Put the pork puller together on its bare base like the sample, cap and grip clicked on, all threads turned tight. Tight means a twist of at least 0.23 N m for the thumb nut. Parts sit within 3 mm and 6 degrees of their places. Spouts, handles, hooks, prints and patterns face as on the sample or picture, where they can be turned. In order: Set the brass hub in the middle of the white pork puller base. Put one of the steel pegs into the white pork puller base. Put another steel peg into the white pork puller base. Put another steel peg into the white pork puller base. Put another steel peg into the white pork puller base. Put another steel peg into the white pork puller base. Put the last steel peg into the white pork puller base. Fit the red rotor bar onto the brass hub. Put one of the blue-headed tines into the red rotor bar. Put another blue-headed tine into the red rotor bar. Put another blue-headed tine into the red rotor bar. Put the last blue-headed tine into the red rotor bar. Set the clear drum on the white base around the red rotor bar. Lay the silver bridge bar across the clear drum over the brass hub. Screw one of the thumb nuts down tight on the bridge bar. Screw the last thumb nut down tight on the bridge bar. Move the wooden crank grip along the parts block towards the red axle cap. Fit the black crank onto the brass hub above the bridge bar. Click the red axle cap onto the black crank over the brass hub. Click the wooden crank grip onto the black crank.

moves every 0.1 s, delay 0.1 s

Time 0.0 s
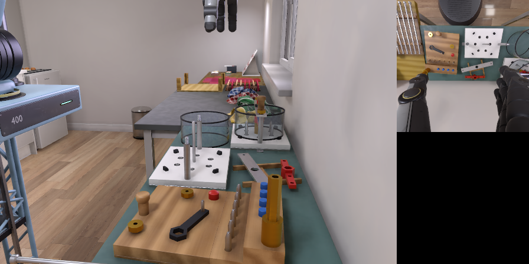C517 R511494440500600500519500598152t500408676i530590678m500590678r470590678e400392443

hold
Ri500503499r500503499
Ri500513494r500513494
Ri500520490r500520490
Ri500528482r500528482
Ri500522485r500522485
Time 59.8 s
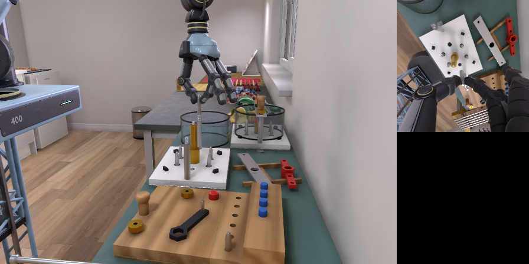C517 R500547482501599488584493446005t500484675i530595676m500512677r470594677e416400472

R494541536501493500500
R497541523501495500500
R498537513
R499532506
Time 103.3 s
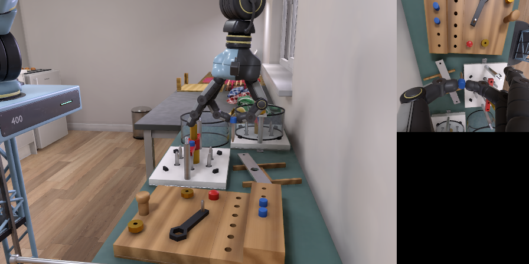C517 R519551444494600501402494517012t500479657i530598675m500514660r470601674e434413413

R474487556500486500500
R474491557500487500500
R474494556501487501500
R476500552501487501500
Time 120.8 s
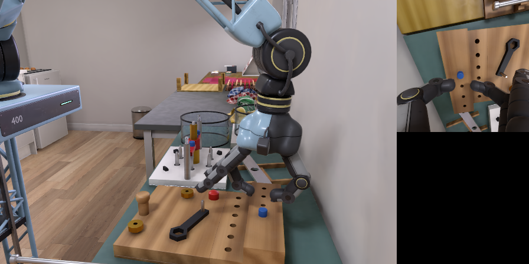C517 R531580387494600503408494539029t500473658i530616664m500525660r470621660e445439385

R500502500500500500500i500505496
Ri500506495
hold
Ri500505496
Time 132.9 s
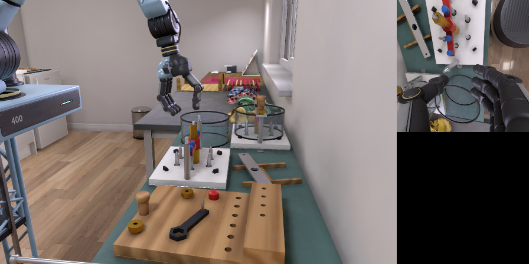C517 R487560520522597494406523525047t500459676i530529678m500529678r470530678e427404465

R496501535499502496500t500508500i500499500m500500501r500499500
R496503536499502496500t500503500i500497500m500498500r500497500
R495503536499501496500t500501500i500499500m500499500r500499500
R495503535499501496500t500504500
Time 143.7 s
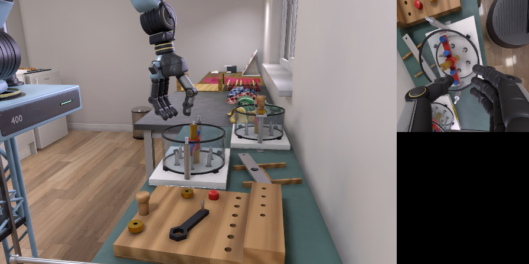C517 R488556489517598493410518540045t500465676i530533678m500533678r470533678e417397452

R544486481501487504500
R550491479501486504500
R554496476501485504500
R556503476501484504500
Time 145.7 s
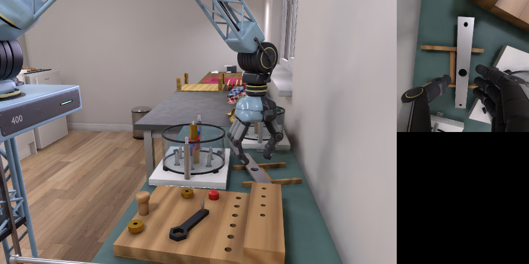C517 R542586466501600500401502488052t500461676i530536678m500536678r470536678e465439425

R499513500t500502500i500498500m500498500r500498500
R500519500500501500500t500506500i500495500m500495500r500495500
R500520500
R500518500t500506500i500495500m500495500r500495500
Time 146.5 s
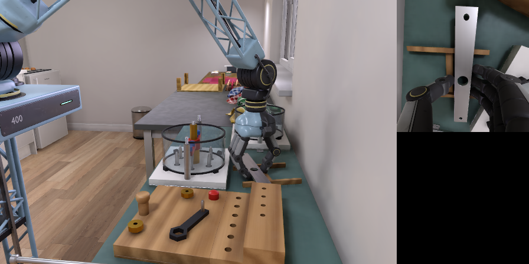C517 R541597466501600500401502489035t500469676i530528678m500528678r470528678e469445426

Rt500505499i500498500m500498500r500499500
Rt500513496i500496498m500496498r500496498
Rt500521493i500493497m500493497r500493497
Rt500521492i500491497m500491497r500491497
Rt500520493i500490497
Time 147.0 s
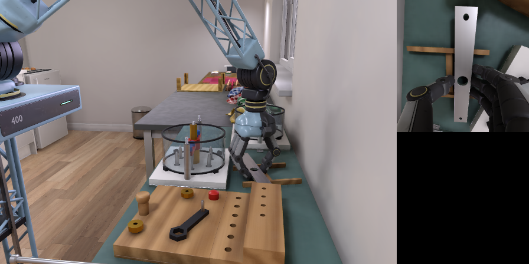C517 R542597466501600500401501489032t500471676i530527678m500527678r470527678e469445426

R499498500m500490497
R500493500
R500485500r500490497
R500471500
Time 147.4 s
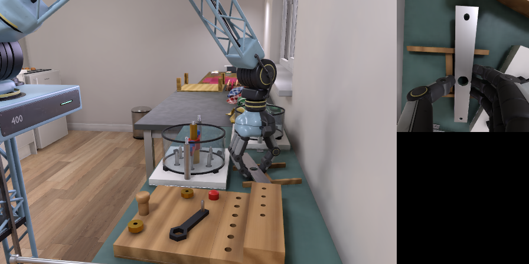C517 R541595466501600500401502489032t500472675i530527678m500527678r470527678e468443426

R499458500
R496446501499501500500e475467502
R491440502499503500500e470463504
R483439506500504500500e465461503
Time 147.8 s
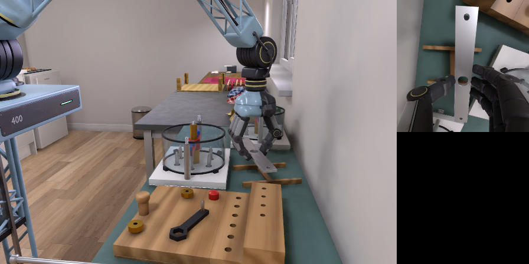C517 R540575466502600500401502490032t500472675i530527678m500527678r470527678e458430426

R474443508500505500500
R463453511500507501500
R453464515500508501500
R449480516500508501500
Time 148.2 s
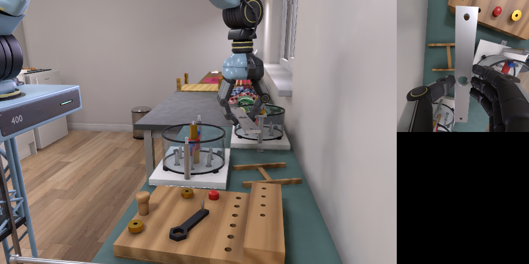C517 R527553470502600499400502499032t500472675i530527678m500527678r470527678e440413430

R449493517501507501500
R455504515501506501500
R463509511500506501500
R471511509500505501500
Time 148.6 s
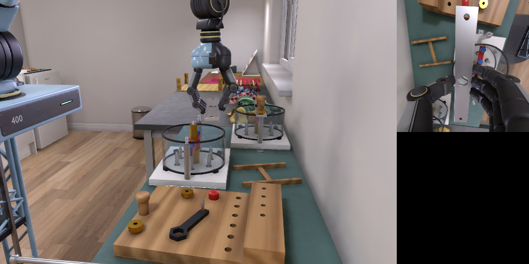C517 R507551477503600500400503509032t500472675i530527678m500527678r470527678e429405435

R478512507500503501500
R483514505500502501500
R488516504
R494515502500501500500
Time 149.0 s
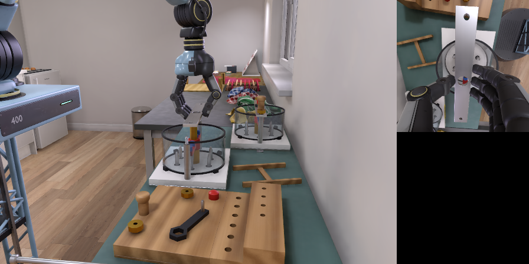C517 R498557480502600499401502514032t500472675i530527678m500527678r470527678e429404437

R498511500
R499506500
hold
hold
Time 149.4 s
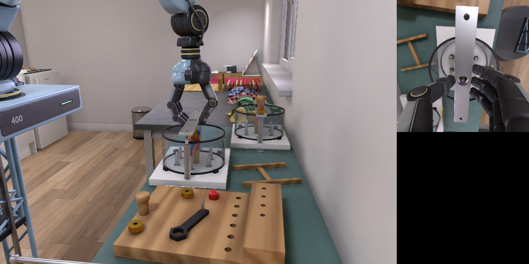C517 R497561480502600499401502515032t500472675i530527678m500527678r470527678e431406438

hold
hold
R500502500501500500500
R500505500
R500507500
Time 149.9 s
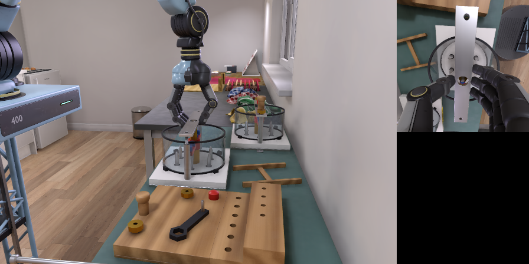C517 R497563480502600500401502515032t500472675i530527678m500527678r470527678e432406438

R500506500
R500503500
hold
hold
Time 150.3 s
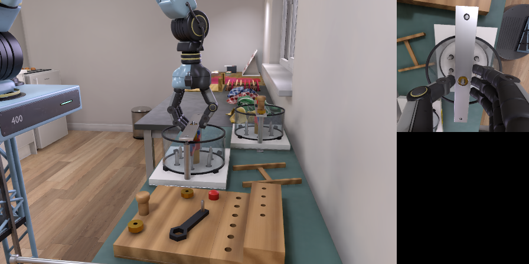C517 R497565480502600500401502515032t500472675i530527678m500527678r470527678e434407438

R499503500
R499507500t500514496i500492498m500492498r500492498
R500509500t500505499i500497500m500497500r500497500
R500508500t500499500i500501500m500501500r500501500
R500504500
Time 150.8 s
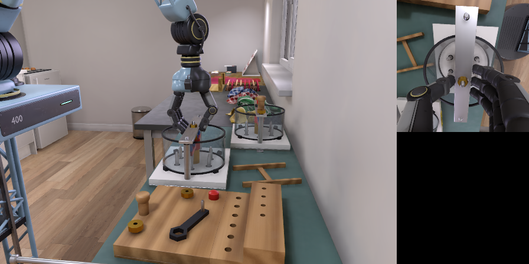C517 R497568480502600500401502515033t500471676i530528678m500528678r470528678e436409438

R500501500t500499500i500501500m500501500r500501500
Ri500501500m500501500r500501500
Rt500498500i500503500m500503500r500503500
Rt500493500i500507500m500507500r500507500
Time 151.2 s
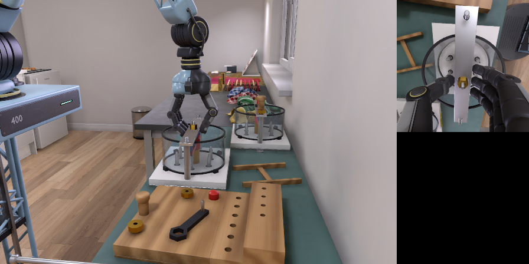C517 R497568481502600500401502515036t500470676i530529678m500529678r470529678e436409438

Rt500489500i500508500m500508500r500509500
Rt500492500r500506500
hold
Rt500499500
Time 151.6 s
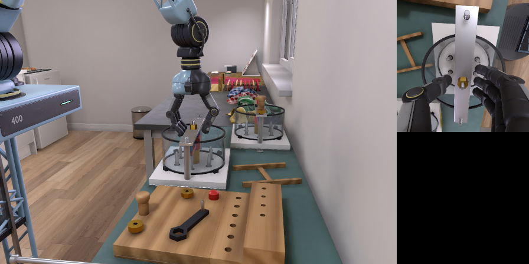C517 R497569481502600500401502515052t500461676i530537678m500537678r470537678e436409438

hold
R500498500
R500492500
R500487500
R500486500
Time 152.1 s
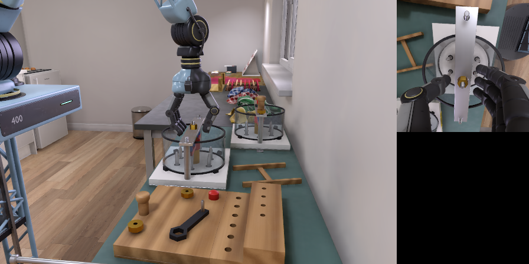C517 R497566481502600500401502515053t500460676i530537678m500537678r470537678e434407438

R500488499
R500493500
hold
hold
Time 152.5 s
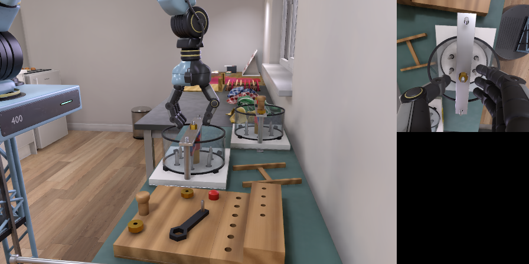C517 R497562481502600500401502515053t500460676i530537678m500537678r470537678e432406437

hold
Rt500499500i500501500m500501500r500502500
Rt500491503i500516503m500509502r500516503
Rt500473505i500544501m500527504r500538503
Rt500456502i500567491m500538502r500571488
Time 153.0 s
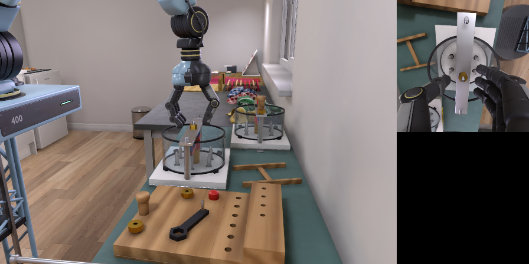C517 R497562481502600500401502515061t500457677i530545680m500542679r470545680e432406437

Rt500458499i500571476m500538499r500566481
Ri500545479m500531496r500549477
Rt500485497r500519488
Rt500490497i500509493m500509498r500510493
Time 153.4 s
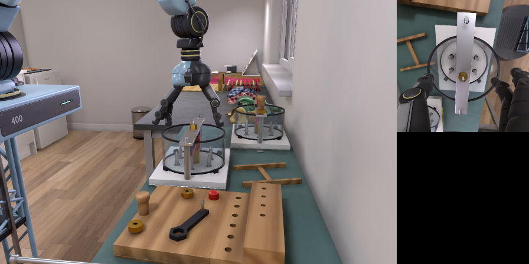C517 R497562481502600500401502515148t500414679i530618662m500586680r470617663e432406437

Rt500495498r500505496
Rt500499498i500504497m500498499r500505496
R500498499t500505499m500494500
R500496499t500508499m500492500
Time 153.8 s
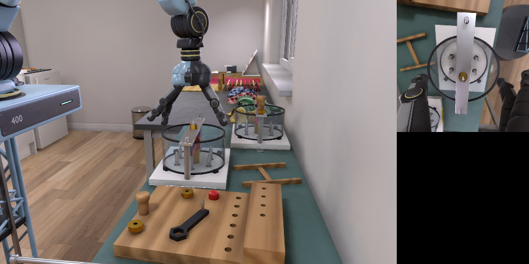C517 R497562481502600500401502515152t500409677i530625657m500589678r470621660e432406437

R500493500t500509499m500491500
R500491500500501501500t500510500m500490500r500503497
R500491497500502501500t500509500m500489500
R499492494500504500500t500508500m500489500
